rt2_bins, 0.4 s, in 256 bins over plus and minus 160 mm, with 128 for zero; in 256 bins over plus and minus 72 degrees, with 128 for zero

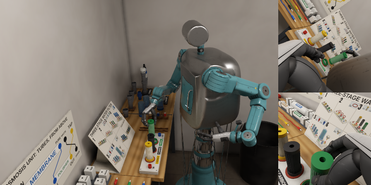R 356 -27 159, -6 52 -85, 99 13 0, 35, tips 15 23 124, 24 72 125, 6 72 125. L 63 203 218, 24 -97 3, -91 -22 34, 96, tips 15 12 123, 21 -106 124, 4 -106 125. Base. Camera 556 1287 1017, -10 -90 -42, -98 15 -9

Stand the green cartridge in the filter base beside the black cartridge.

0 125 144 119 128 128 130 202 128 128 128 128 128 128 128 128 128 128 128 128 128 128 128 0 128 128 128 128 128 128 128 128 128 128 128 128
